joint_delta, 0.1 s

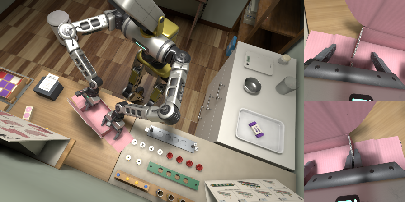R joints 98 20 -129 103 -131 58 -71, 509 -94 26, 57 -4 -82, -8 -100 0, 3. L joints 93 30 -124 104 -140 53 -84, 518 117 18, 59 -5 -80, -8 -100 0, 108. Torso joints 384. Base. Camera 594 442 1057, -35 -23 -91, -65 76 6

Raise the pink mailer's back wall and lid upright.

R492495498489512489488497 L487495496482508488497469 T499 B500500500
